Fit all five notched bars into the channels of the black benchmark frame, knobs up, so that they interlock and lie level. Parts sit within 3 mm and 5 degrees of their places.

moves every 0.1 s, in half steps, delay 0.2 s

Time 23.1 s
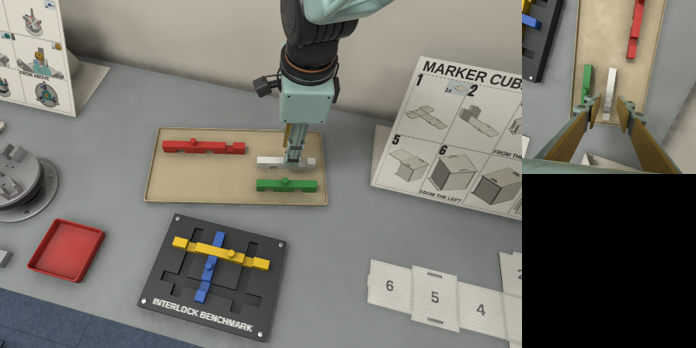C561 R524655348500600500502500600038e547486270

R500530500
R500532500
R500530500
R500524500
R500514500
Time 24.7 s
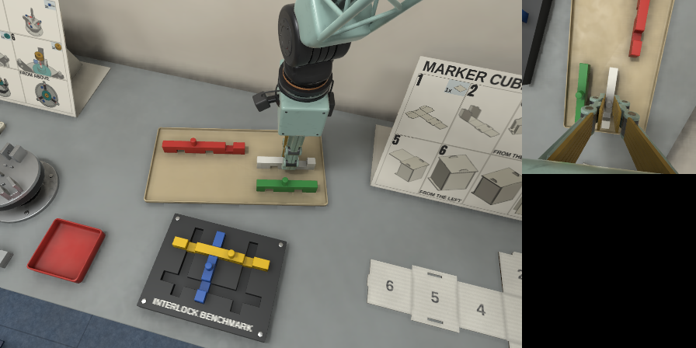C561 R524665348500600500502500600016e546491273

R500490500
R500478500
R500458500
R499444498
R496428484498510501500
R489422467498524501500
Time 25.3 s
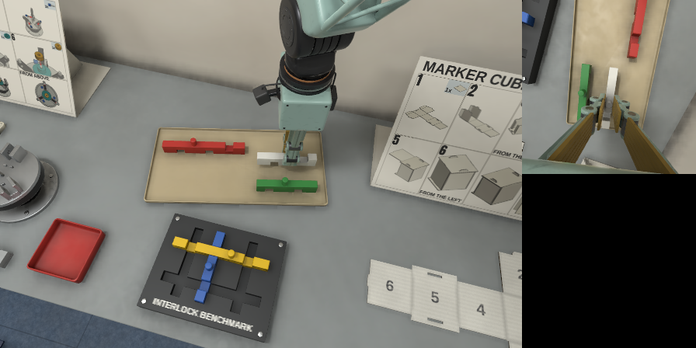C561 R524657348500600501502499600016e547486270

R479440443498542501500
R471466425497558499500
R468490415497566499500
R467496413497566499500
R467500413496566500500
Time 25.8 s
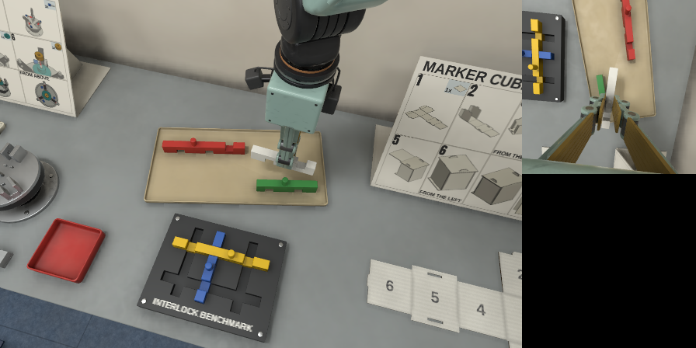C561 R519644333500600502541499591016e544472257

R467500413496564500500
R467500413496564500500
R467500413496566502500
R468500415496566502500
R468500415496564502500
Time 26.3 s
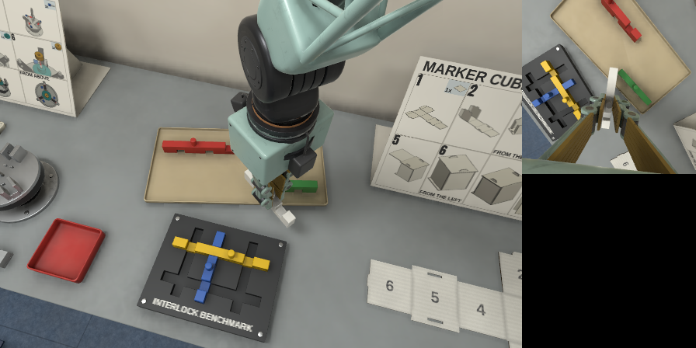C561 R510644310500600502586499551016e538464246

R467500413496564500500
R468504415496564500500
R472508422496560502500
R475516432496552502500
R482528449496538502500
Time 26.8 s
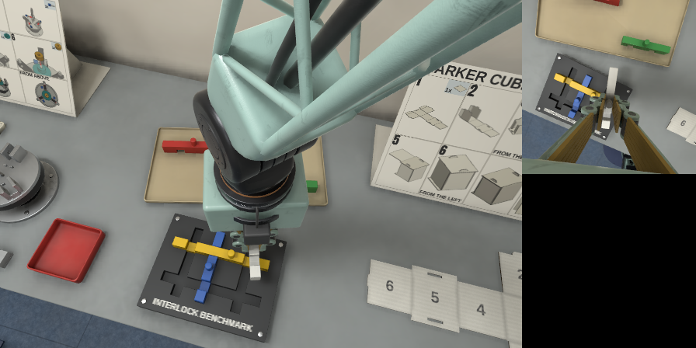C561 R502645288501600501600500495016e531458236

R488538468496524502500
R494538485496512502500
R498530496498504501500
R500518500
R500510500
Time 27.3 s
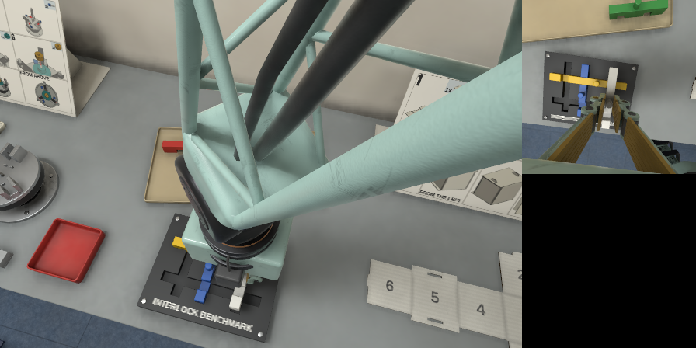C561 R499653280500600500597500475016e526461236

hold
R500500500
hold
hold
hold
R500502500
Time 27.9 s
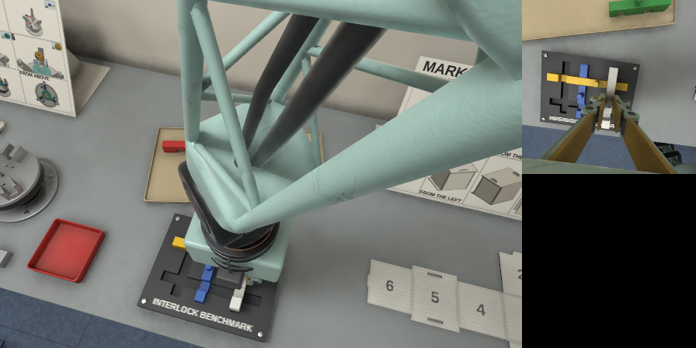C561 R499655280500600500597500475016e525463238

R500506500
R500512500
R500516500
R500518500
R500518500
R500516500
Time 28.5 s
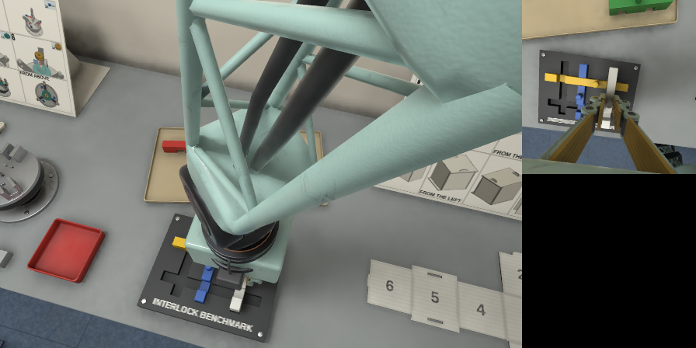C561 R499657280500600500597500475016e524465240

R500514500
R500514500
R500514500
R500512500
R500508500
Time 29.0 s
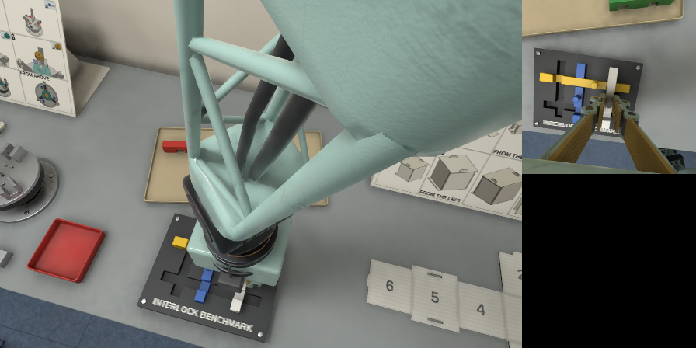C561 R499661280500600500597500475016e523467242

R500506500
hold
R500504500
hold
R500504500500500500513
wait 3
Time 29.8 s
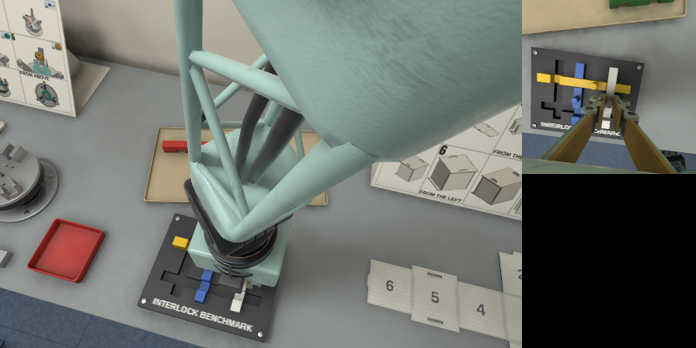C561 R499663280500600500597500475020e522469243

hold
hold
R500490500
R500478500
R500458500
R497444506500504500500
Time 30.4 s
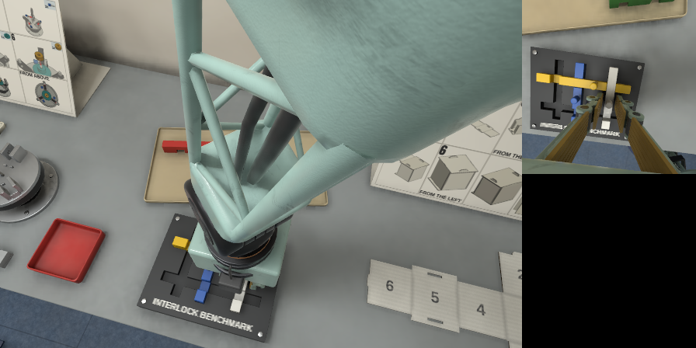C561 R499662280500600500597500475030e523467242

R487440532500516500500
R474450566500532500508
R465472591497542499500
R459490601497548499500
R457502607500550500500
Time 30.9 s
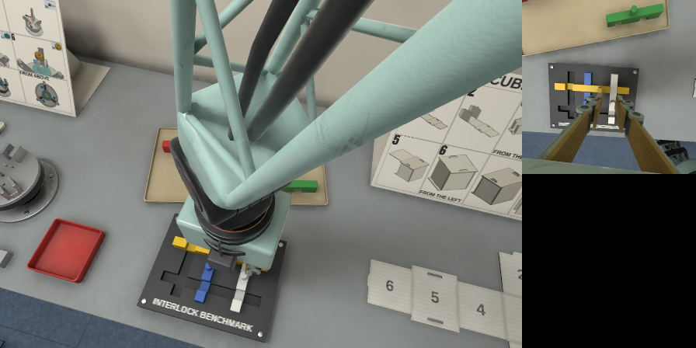C561 R496650287500600501593501464031e526462237

R456502605503552501500
R457502607504552500500
R457502607504550500500
R457504607504550503500
R457502607504550503500
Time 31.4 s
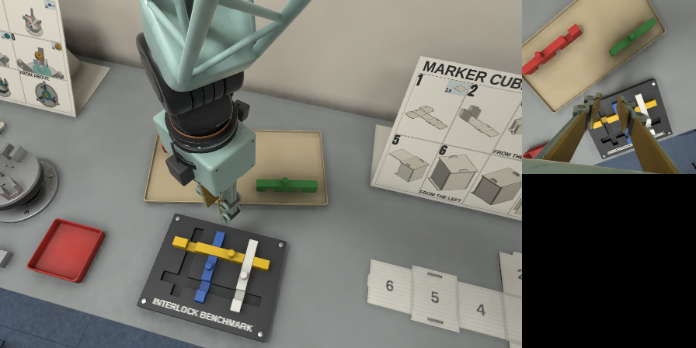C561 R484648316501600498565498424038e522476251

R457504607505550502500
R458504604505550502500
R461508598505548502500
R464512589505542502500
R469522573505534502500
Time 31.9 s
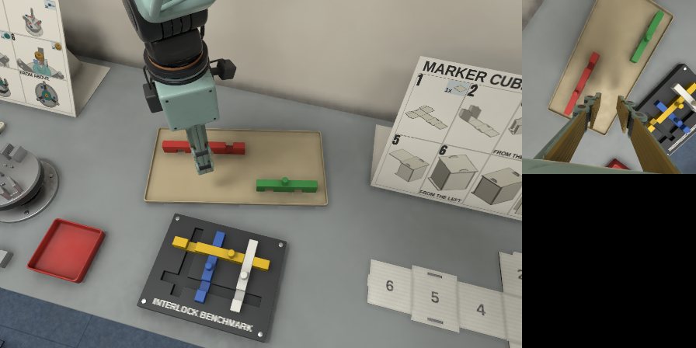C561 R475648341501600498529498404038e519490261

R476528558505526502500
R486530537505516502500
R491526521505510502500
R495520507
R497514504
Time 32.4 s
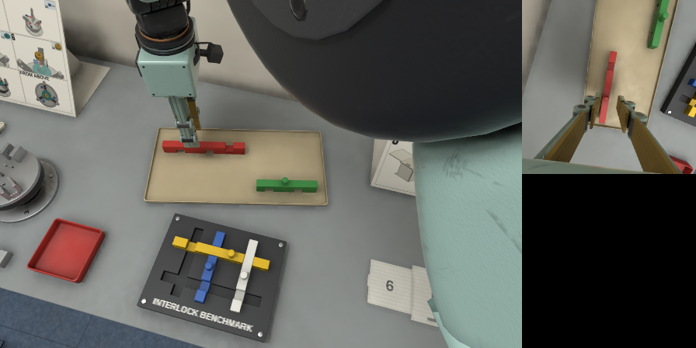C561 R468653358501600498500498400038e515508271

R500506500
hold
hold
R500508500
R500520500
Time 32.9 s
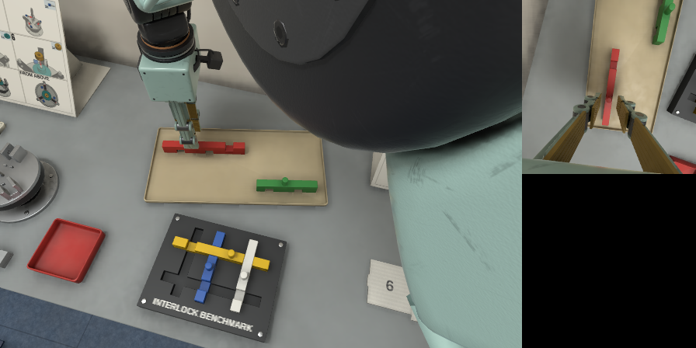C561 R467655359500600500499500400038e515508271

R500530500
R500534500
R500530500
R500526500
R500514500
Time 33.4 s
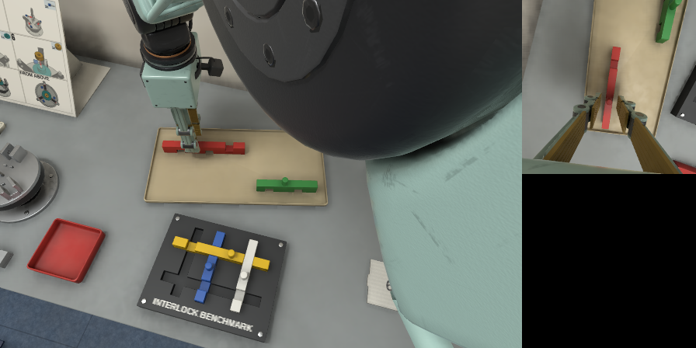C561 R467661359500600500499500400038e514511272

R500508500
hold
hold
hold
R500500500500500500462
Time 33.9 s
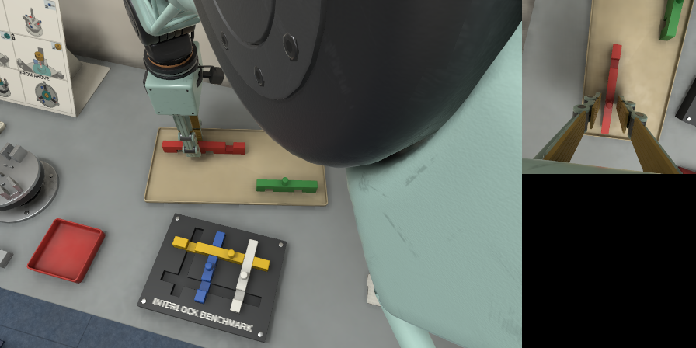C561 R467665359500600500499500400038e513513273

hold
hold
hold
hold
hold
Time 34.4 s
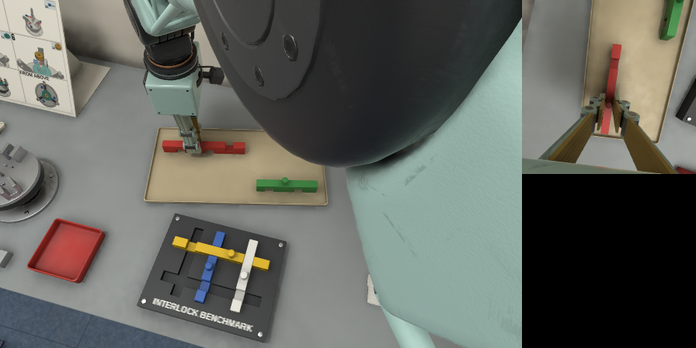C561 R467665359500600500499500400017e513513273

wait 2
R500490500
R500476500
R500456500
R501440497500498500500
R503428485500486500500
R508424468498470501500
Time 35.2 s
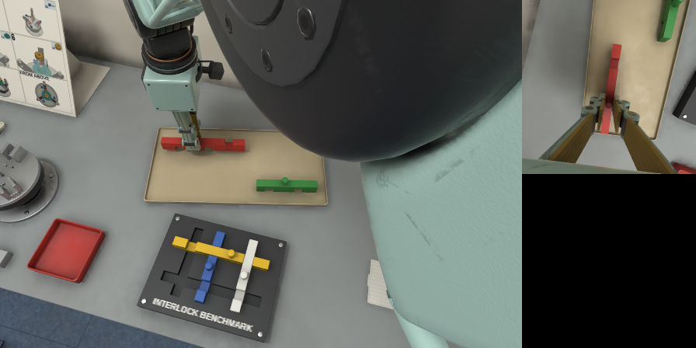C561 R467658359500600500499500400016e515508271

R512444450497452499500
R515468438496440497500
R515488431498434496500
R517492430499432498500
R517498430497432499500
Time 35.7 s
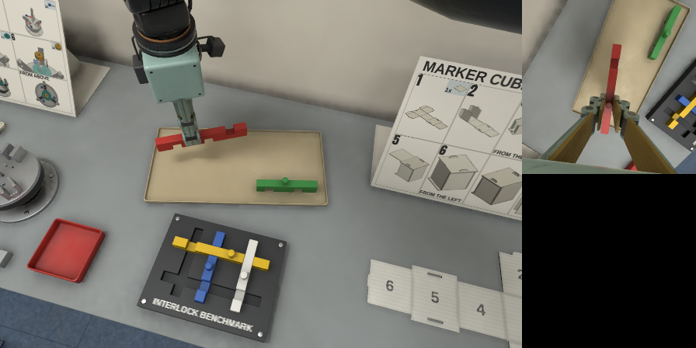C561 R470645348499600501536501407016e518491261

R520500431495434498500
R518500432496434497500
R518500432496432497500
R515498431496434497500
R515500431496434497500
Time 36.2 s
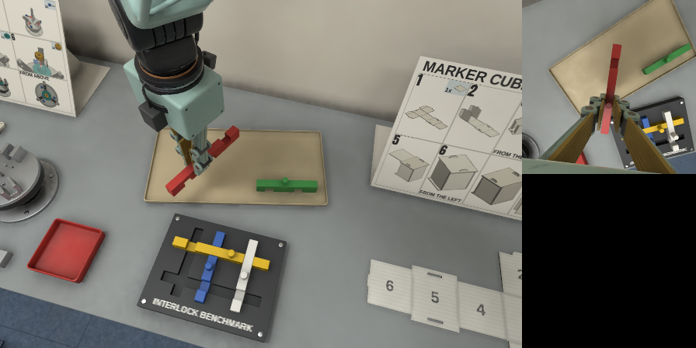C561 R474644331499600501580502440016e519481254

R517498430496434497500
R518500432497432499500
R518498432497432499500
R518500432497434499500
R518498432497434499500
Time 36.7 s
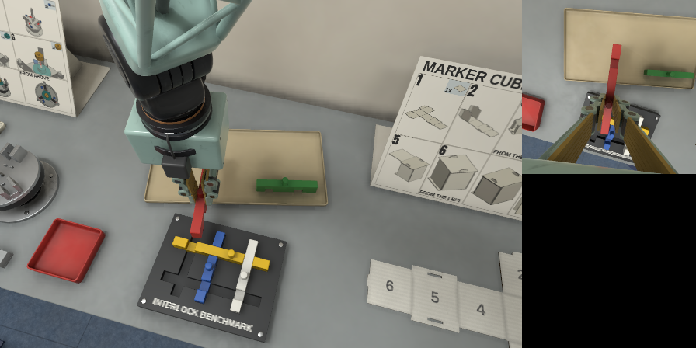C561 R479644311499600501600501505016e521470244

R517500430496434497500
R515500431496434497500
R516500433499434498500
R518502432497432499500
R518502432497434499500
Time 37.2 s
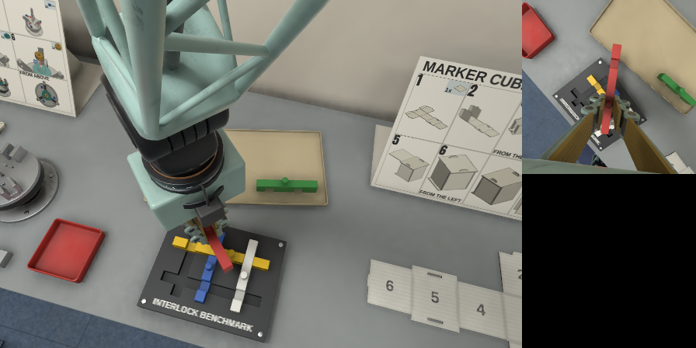C561 R483645293500600501579500561016e521463235

R515510438496440497500
R513514443497446499500
R511526456497458499500
R509536470497470499500
R503536485497484499500
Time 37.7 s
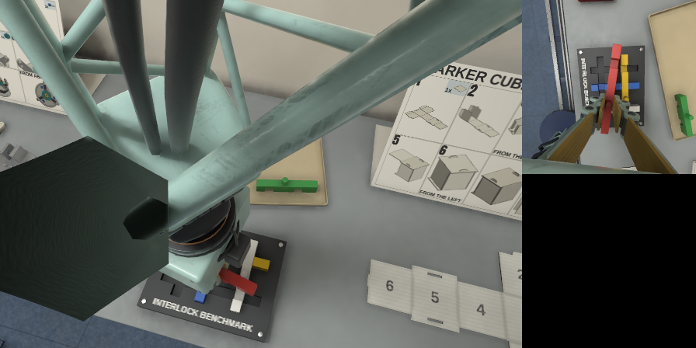C561 R487646278500600501539499592016e521459230

R502528495
R501518497
R500512500
hold
hold
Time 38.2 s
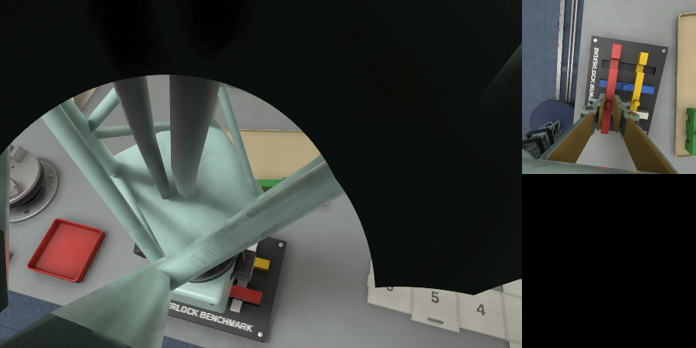C561 R488655274500600499525501597016e518463234

hold
R500502500
R500506500
R500512500
R500516500
R500518500
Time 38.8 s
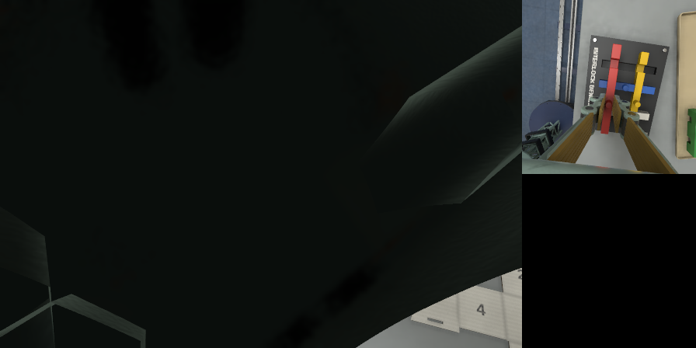C561 R488656274500600500525500597016e517464235

R500518500
R500516500
R500514500
R500514500
R500514500
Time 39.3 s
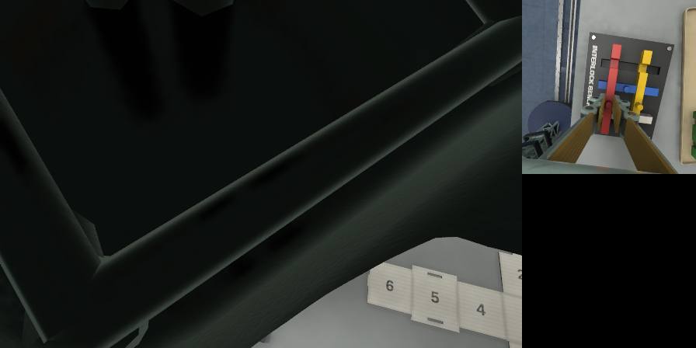C561 R488660274500600499525501597016e515467237

R500512500
R500508500
hold
R500504500
hold
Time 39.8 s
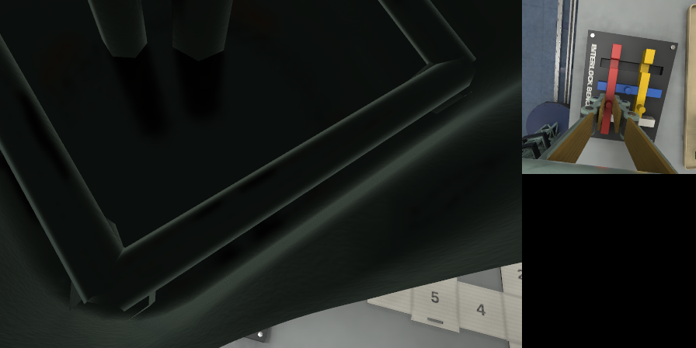C561 R488663274500600500525500597016e515469238

hold
R500504500500500500513
hold
hold
hold
hold
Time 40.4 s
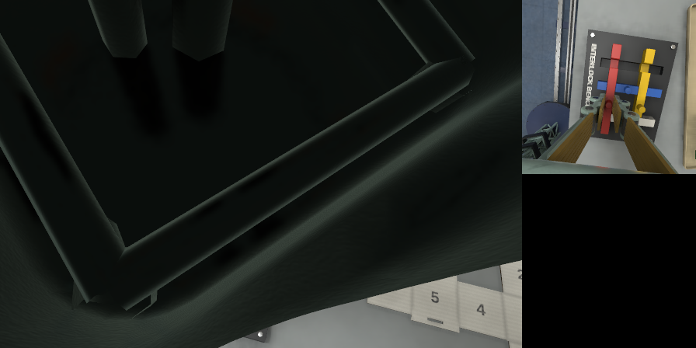C561 R488663274500600500525500597020e514469239

hold
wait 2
R500490500
R500480500
R500462500
R502448504
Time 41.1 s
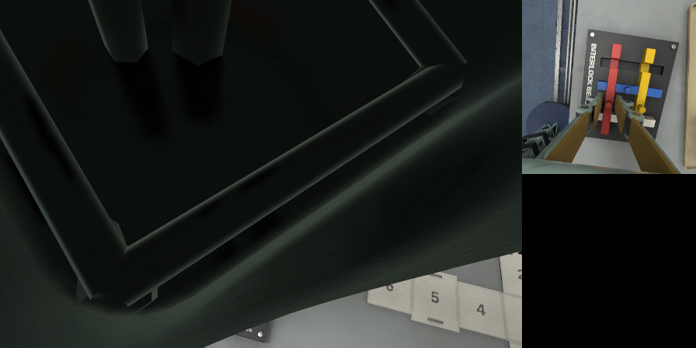C561 R488663274500600500525500597030e515469238

R513442525500498500500
R528448553500494500508
R543468577499490498500
R550484589499490498500
R552498594500490500500
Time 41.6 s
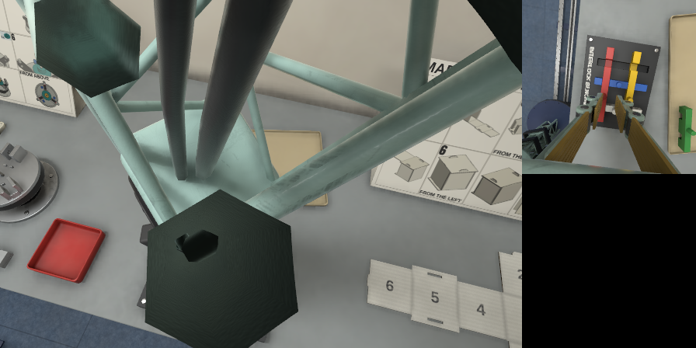C561 R491650279499600500523500597030e522461234

R555500595500490500500
R554500594502490499500
R552502594504490498500
R552502594504488498500
R551504593504488498500
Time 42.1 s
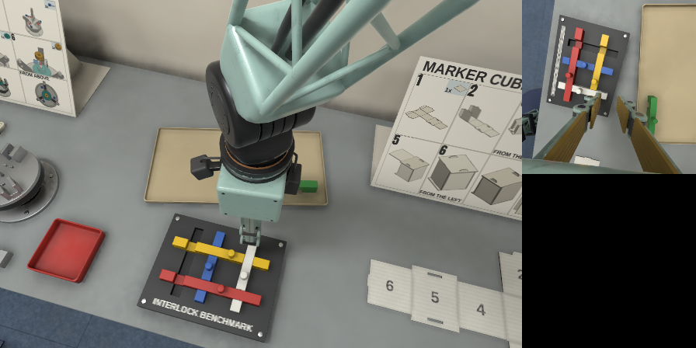C561 R506648305499600498513502599038e536466248

R548506586504490498500
R544512574504492498500
R535520561504494498500
R527526547504496500500
R516526530504496500500
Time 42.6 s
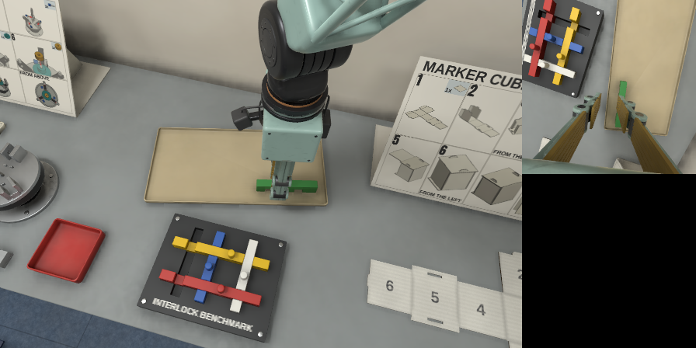C561 R517649326499600498504502600038e543473257

R508524516
R501518506
R501512502504500498500
hold
hold
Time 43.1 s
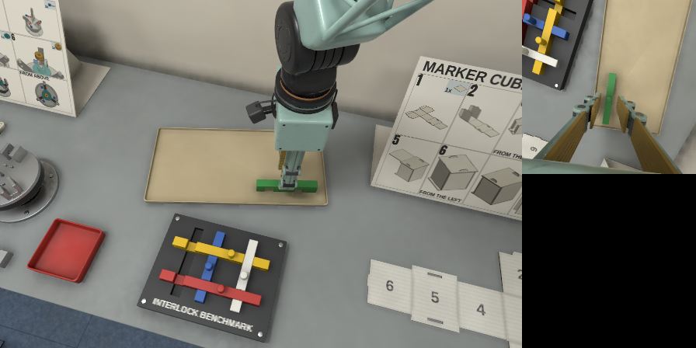C561 R521655333499600499501501600038e544479263

R498500501
hold
hold
hold
R500508500
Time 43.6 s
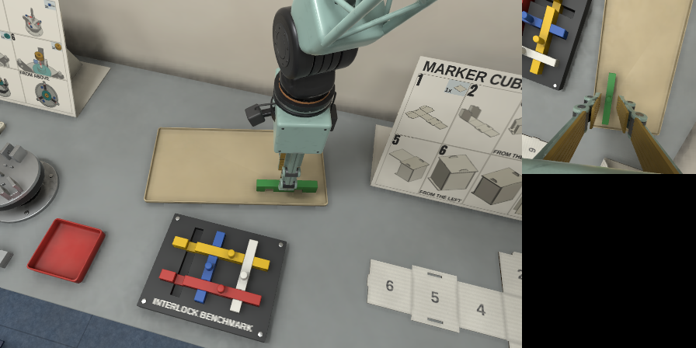C561 R521656333500600500501500600038e544479263

R500518500
R500530500
R500534500
R500532500
R500524500
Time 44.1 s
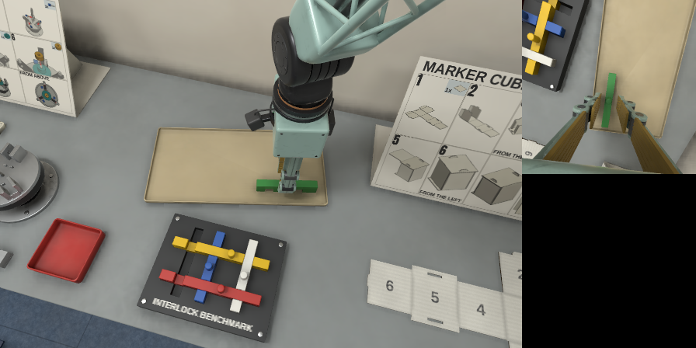C561 R521661333500600500501500600038e543482266

R500512500
R500508500
hold
hold
R502500499500500500462
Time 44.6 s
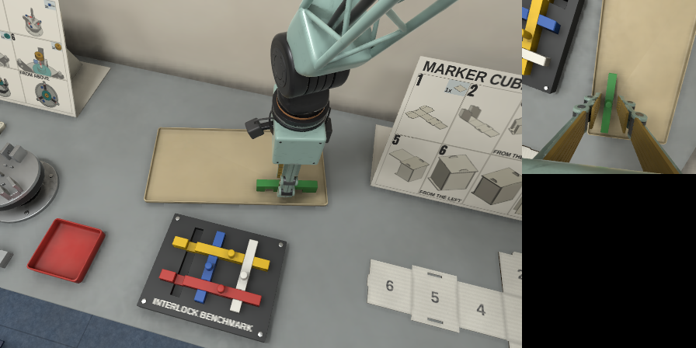C561 R521665333500600500501500600038e543484267

hold
R500500500
hold
hold
hold
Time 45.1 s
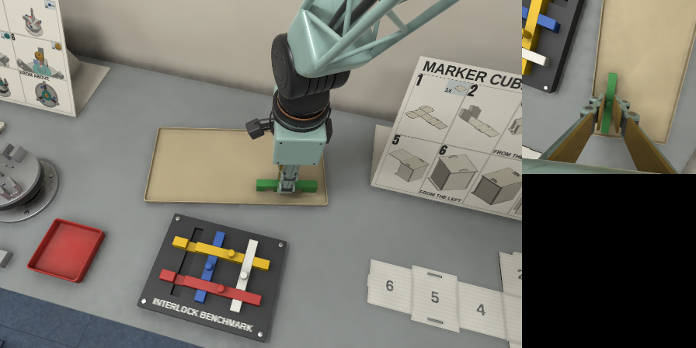C561 R521665333500600500501500600017e543484267

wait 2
R500490500
R500476500
R500454500
R496436497500498500500
R483424484500488500500
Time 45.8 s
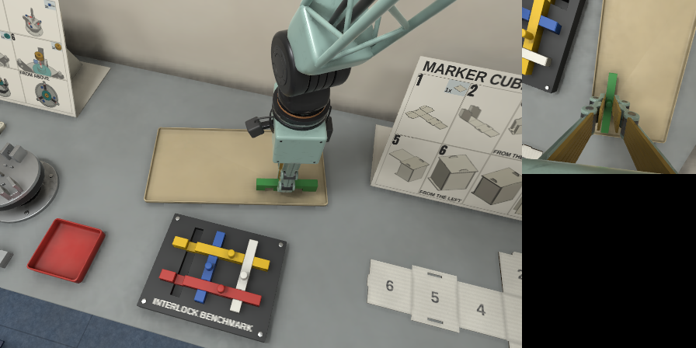C561 R521663333500600500501500600016e543483266

R465424469497474499500
R442446447497456499500
R424472434497444499500
R413494426499438498500
R413498422497436499500
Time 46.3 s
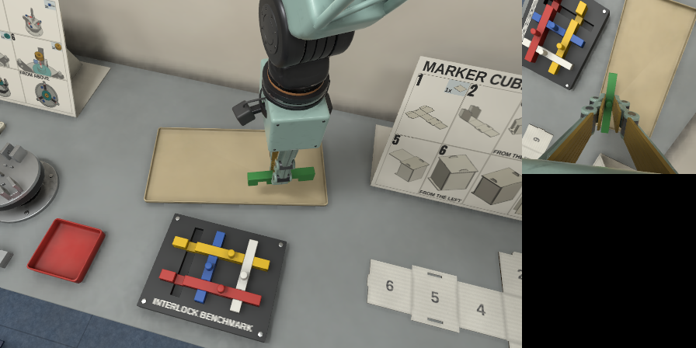C561 R512645325500600501478499597016e539469252

R413500422498436501500
R414500423496436502500
R414500423496436502500
R415502425496436502500
R420506429496440502500
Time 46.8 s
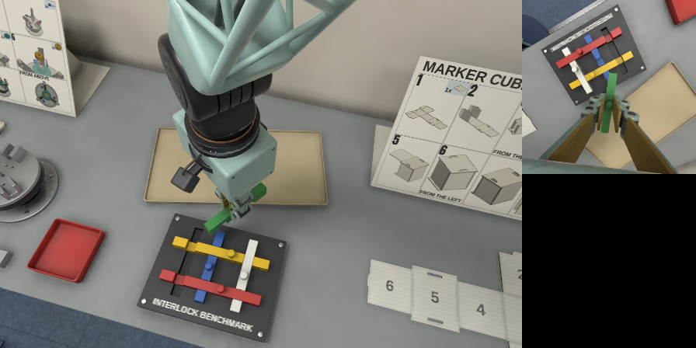C561 R489644305501600501427500569016e524466241

R428514436496448502500
R445528452497460504500
R463538468497472504500
R483540484
R495532496
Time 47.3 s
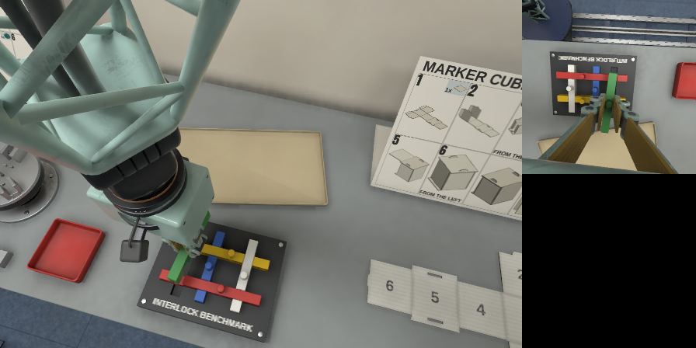C561 R471648289501600501404501528016e511468235

R501520502499500503500
R501512502
R500506500
hold
hold
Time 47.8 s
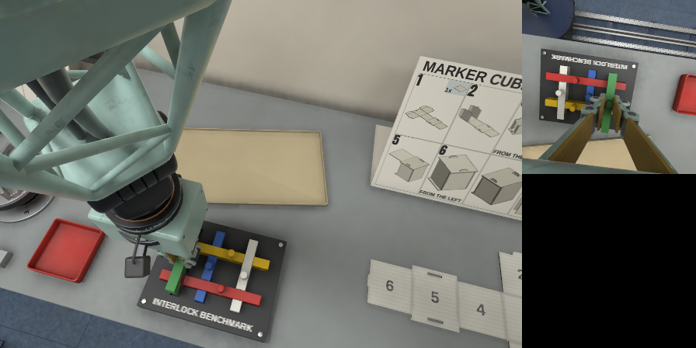C561 R470655288500600500403500525016e510471237

hold
R500502500
R500506500
R498512501
R500514500
R500516500
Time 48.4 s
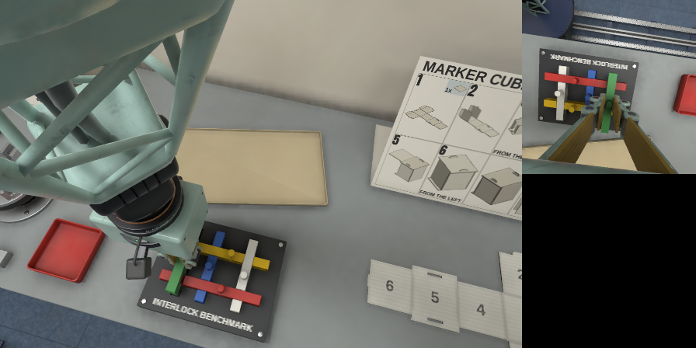C561 R470656288500600500403500525016e509472238

R500518500
R500518500
R500516500
R500512500
R500514500
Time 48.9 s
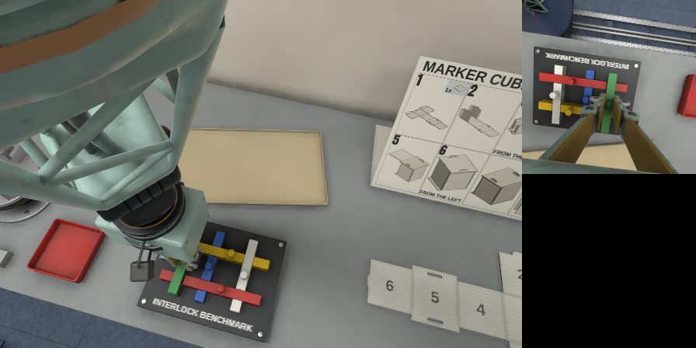C561 R470660288500600500403500525016e508474240

R500512500
R500508500
R500504500
hold
hold
R500504500500500500513
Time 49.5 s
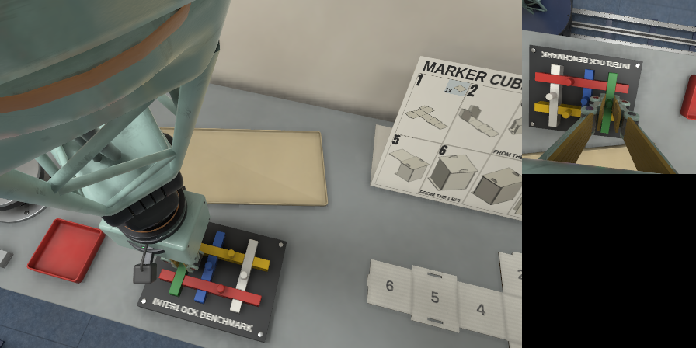C561 R470663288500600500403500525016e507476241

hold
hold
hold
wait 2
R500496500
R500486500
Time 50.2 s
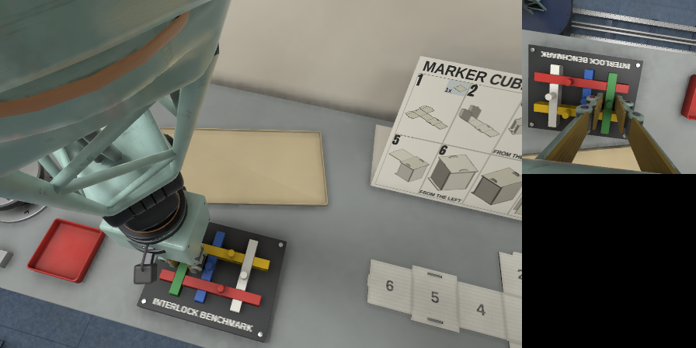C561 R470663288500600500403500525030e507477241

R500472500
R500454500
R504442512
R510434531
R512436548
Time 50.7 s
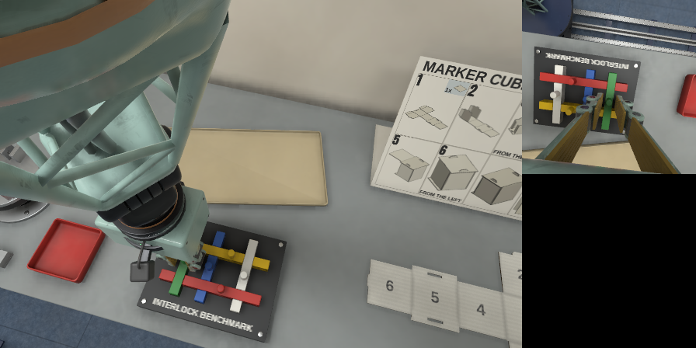C561 R470656288499600500403499525030e510471237

R513440554
R514448552
R512458544
R509468534
R506478524
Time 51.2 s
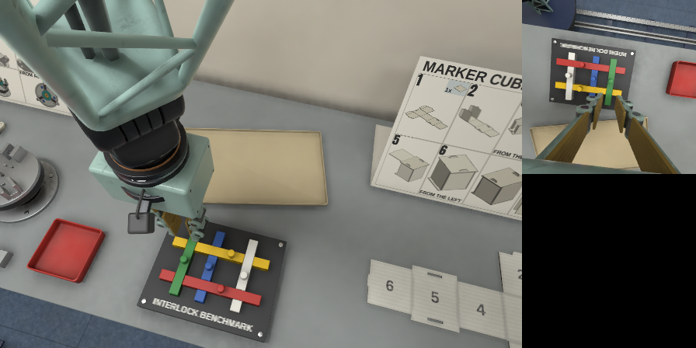C561 R473642299499600500403499525030e517466237

R504486516
R502492508
R500496504
hold
hold
